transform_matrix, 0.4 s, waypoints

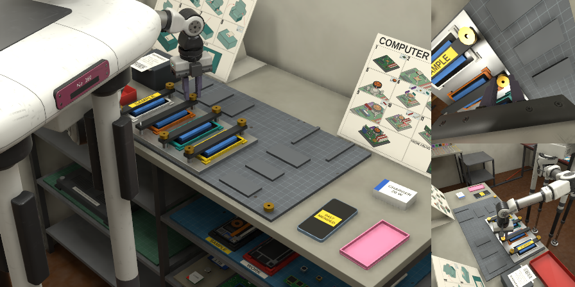R 780 83 921, 0 0 -100, 79 -62 0, 25. Base. Camera -774 -891 1929, 73 42 -54, 49 -87 -2
matrix: 0.616 0.788 -0.004 0.780 0.788 -0.616 0.000 0.083 -0.003 -0.003 -1.000 0.921; gripper: 0.025
base: 0.000 0.000 0.000

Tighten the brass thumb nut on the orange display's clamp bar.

matrix: 0.999 -0.043 -0.004 0.781 -0.043 -0.999 0.001 0.083 -0.004 -0.001 -1.000 0.921; gripper: 0.013
